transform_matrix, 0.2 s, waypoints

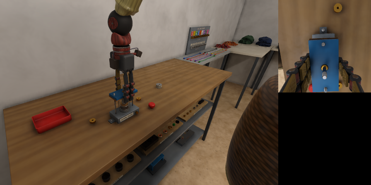R 537 313 112, 1 0 -100, 97 25 1, 55. Camera 52 501 409, 77 -42 -49, -47 -88 1
matrix: -0.251 0.968 0.008 0.537 0.968 0.251 -0.002 0.313 -0.004 0.007 -1.000 0.112; gripper: 0.055

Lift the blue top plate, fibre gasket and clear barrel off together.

matrix: -0.261 0.965 0.003 0.536 0.965 0.261 0.001 0.313 0.000 0.003 -1.000 0.145; gripper: 0.046
